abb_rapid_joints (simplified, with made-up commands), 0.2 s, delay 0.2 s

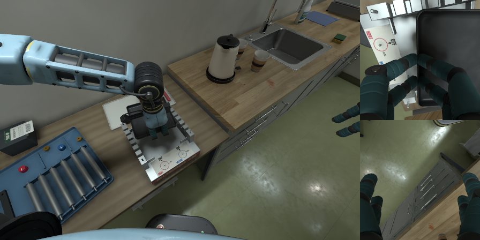R joints 108 93 -78 122 106 -115 -45, 327 -388 1070, 0 -1 -100, 21 98 0, 112, tips 19 -66 131, 19 66 131, -19 66 131, -19 -66 131. L joints 110 35 -117 117 -85 71 105, 406 108 890, 4 4 -100, 89 45 6, 0, tips 19 2 129, 19 -9 130, -19 -9 130, -19 3 129. Torso joints 657. Base. Camera 126 5 1347, 58 5 -81, 8 -100 0
T_ROB_R: MoveAbsJ [108.3,92.8,-78.5,122.4,105.7,-115.3,-45.0], v10, fine, tool0;
T_ROB_R: g_MoveTo 111.7;
T_ROB_R: Set_thumb [18.6,-65.9,131.1];
T_ROB_R: Set_index [18.6,65.7,131.2];
T_ROB_R: Set_middle [-18.6,65.7,131.2];
T_ROB_R: Set_ring [-18.6,-65.7,131.2];
T_ROB_L: MoveAbsJ [109.7,34.7,-116.7,116.6,-85.1,71.4,104.8], v10, fine, tool0;
T_ROB_L: g_MoveTo 0.0;
T_ROB_L: Set_thumb [18.6,2.4,129.2];
T_ROB_L: Set_index [18.6,-9.1,130.0];
T_ROB_L: Set_middle [-18.6,-8.8,129.9];
T_ROB_L: Set_ring [-18.6,2.7,129.4];
Set_torso [656.7];
Set_base [0.0,0.0,0.0];

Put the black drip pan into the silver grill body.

T_ROB_R: MoveAbsJ [108.4,92.7,-78.3,122.3,106.0,-115.5,-44.9], v10, fine, tool0;
T_ROB_L: MoveAbsJ [107.4,27.8,-117.9,115.3,-85.6,68.1,120.9], v150, fine, tool0;
T_ROB_L: Set_thumb [18.6,-23.2,110.6];
T_ROB_L: Set_index [18.6,30.9,96.0];
T_ROB_L: Set_middle [-18.6,31.0,97.2];
T_ROB_L: Set_ring [-18.6,-34.6,95.5];
Set_torso [655.1];
Set_base [-0.2,0.0,0.0];
